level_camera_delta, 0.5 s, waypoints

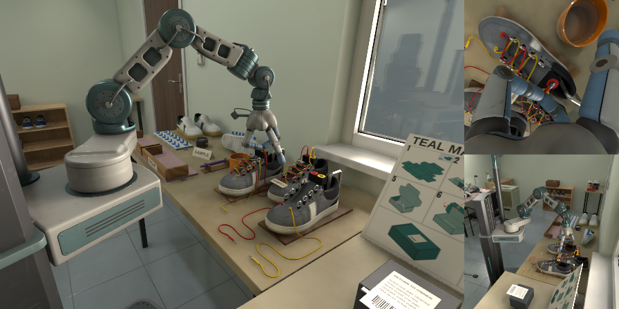R 108 325 884, 6 100 2, 90 -6 43, 0, tips 0 -8 127, 120 0 142, 0 8 127, -120 0 141. Base. Camera 456, 0 35 94, 100 0 0

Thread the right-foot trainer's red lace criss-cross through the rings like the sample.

R475515478524509442500t500504497i487500509m500494495r512500509 B500500500
